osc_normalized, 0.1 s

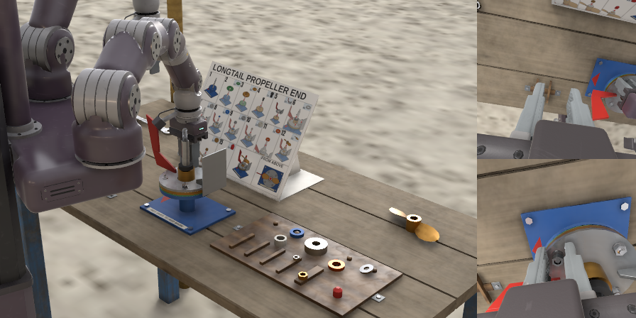R 410 202 106, 0 0 -100, 30 -96 0, 22. L 401 414 307, 0 0 -100, 26 -96 0, 30. Base. Camera -368 -1420 945, 45 79 -42, 87 -50 0

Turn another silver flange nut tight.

[-0.005, 0.007, 0.006, 0.010, -0.003, 0.352, 0.53, 0.000, 0.000, 0.000, 0.000, 0.000, 0.000, 0.36, 0.000, 0.000, 0.000]
